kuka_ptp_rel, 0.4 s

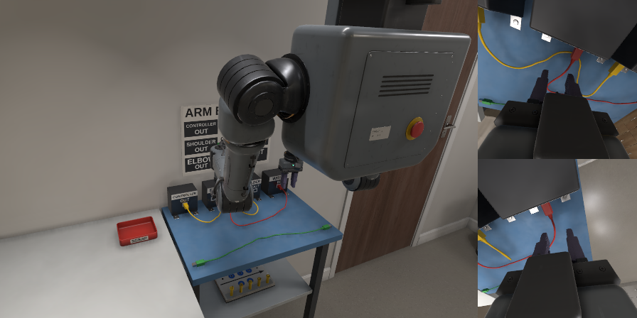R joints 16 -1 6 79 -37 -95 41, 512 -226 85, 1 0 -100, -15 -99 0, 36. L joints 19 -6 -14 72 -30 -93 55, 512 73 84, 0 0 -100, 18 -98 0, 36. Torso joints 672. Base. Camera -455 511 723, 82 -41 -40, -43 -90 5

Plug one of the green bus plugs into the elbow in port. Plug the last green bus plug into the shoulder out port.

R: PTP_REL {A1 -11.64, A2 -1.88, A3 0.72, A4 14.56, A5 9.11, A6 -2.78, A7 13.87}
R: GRIP(36.5)
L: PTP_REL {A1 -14.94, A2 2.93, A3 3.25, A4 19.58, A5 8.21, A6 -4.25, A7 12.50}
